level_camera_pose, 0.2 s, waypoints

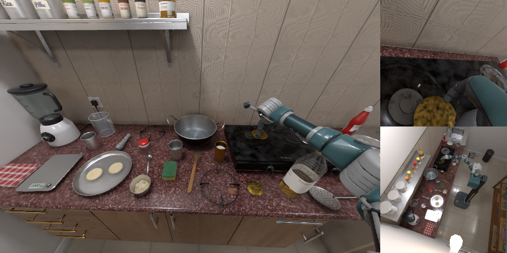R 385 434 550, -2 100 3, 73 -1 68, 48, tips 15 5 124, 15 91 126, 6 45 63, -10 43 56, -22 42 51. Base. Head 5 35. Camera 1431, 0 58 82, 100 0 0
R596609388498600503573499568048t500500500i500500500m500500500r500500500l500500500 B500500500 E500500

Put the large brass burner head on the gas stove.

R596609388498600503573499568033t501521499i501481500 E499500
